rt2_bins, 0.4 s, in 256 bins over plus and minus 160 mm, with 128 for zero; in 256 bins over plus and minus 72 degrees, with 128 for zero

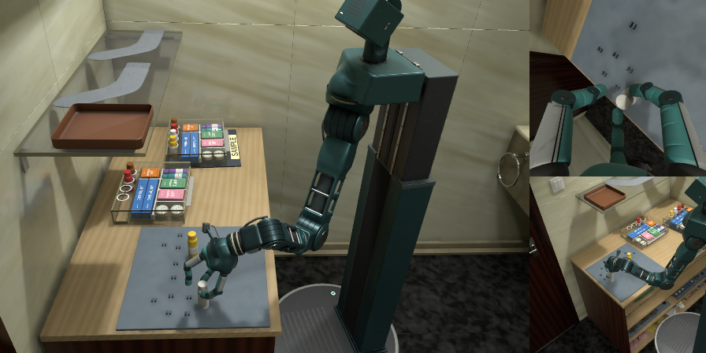R 526 202 97, 50 -6 -87, -86 12 -50, 40, tips 0 -28 153, 25 14 152, -25 14 152. Base. Camera 592 1033 1014, -22 -79 -57, -97 24 4

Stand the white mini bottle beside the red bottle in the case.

0 128 128 128 128 128 128 201 128 133 129 125 127 128 131 127 128 128 128 128
